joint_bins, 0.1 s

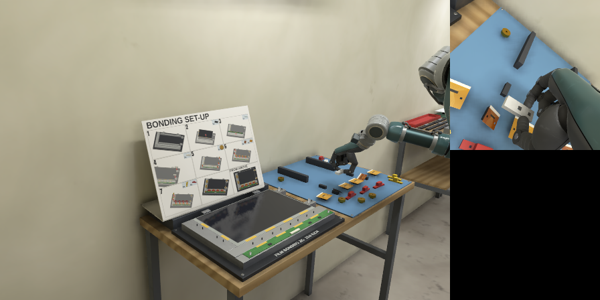R joints -44 8 48 131 20 -67 27, 189 -464 74, 0 0 -100, 60 -80 0, 5, tips 18 33 106, 19 60 108, 7 45 63, -10 42 56, -22 42 51. Torso joints 784. Base. Camera 693 796 565, -5 -95 -30, -100 5 1

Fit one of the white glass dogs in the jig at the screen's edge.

141 135 118 125 120 119 134 0 128 128 128 128 128 128 128 128 128 128 128 128 128 128 128 128 128 128 128
